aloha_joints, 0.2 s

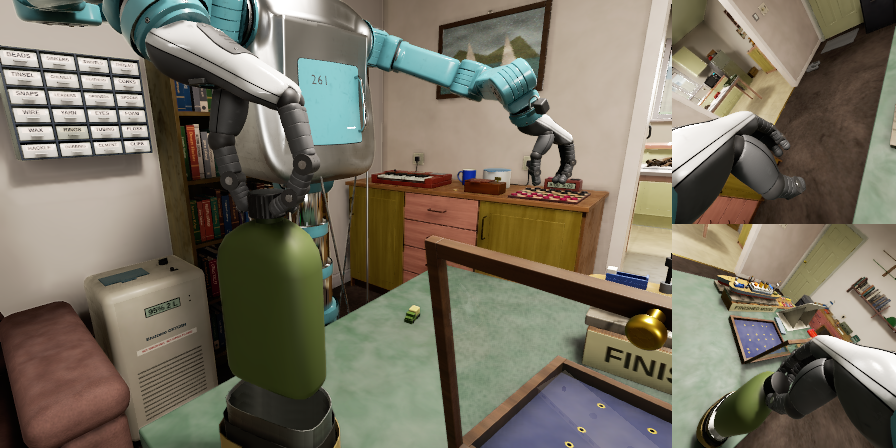R joints 67 73 -73 78 104 -47 -32, 509 -471 296, 1 1 -100, 90 44 1, 24, tips 17 27 124, 21 68 125, 4 65 124. L joints 69 28 -81 84 35 -100 113, 544 229 238, 0 -1 -100, -51 -86 1, 45, tips 15 -17 125, 22 -77 125, 4 -77 125. Torso joints 411. Base. Camera 767 -643 350, -69 68 -25, 71 70 -3
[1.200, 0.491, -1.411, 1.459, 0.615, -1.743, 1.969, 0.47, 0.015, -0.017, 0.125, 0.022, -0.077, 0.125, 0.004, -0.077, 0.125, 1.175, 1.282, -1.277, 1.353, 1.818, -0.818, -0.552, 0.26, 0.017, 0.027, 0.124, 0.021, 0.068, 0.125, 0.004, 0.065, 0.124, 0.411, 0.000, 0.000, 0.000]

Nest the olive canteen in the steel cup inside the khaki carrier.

[1.200, 0.491, -1.411, 1.460, 0.615, -1.743, 1.969, 0.46, 0.016, -0.017, 0.125, 0.021, -0.077, 0.125, 0.004, -0.077, 0.125, 1.141, 1.258, -1.273, 1.308, 1.851, -0.802, -0.598, 0.10, 0.019, 0.045, 0.119, 0.020, 0.053, 0.121, 0.005, 0.061, 0.123, 0.411, 0.000, 0.000, 0.000]
